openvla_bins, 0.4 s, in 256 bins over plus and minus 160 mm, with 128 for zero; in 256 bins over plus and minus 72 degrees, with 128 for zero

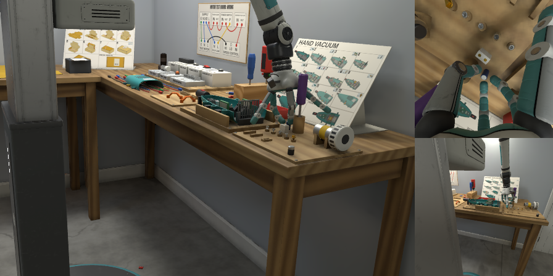R 245 -56 1304, 14 98 11, -9 -10 99, 25, tips 0 -20 147, 113 -37 129, 12 17 147, -12 17 147, -112 -36 130. Base. Camera 1179, 4 -96 -27

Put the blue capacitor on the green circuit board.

128 131 129 128 128 128 41 128 128 128 128 128 128 128 128 128 128 128 128 128 128 128 128 128 128
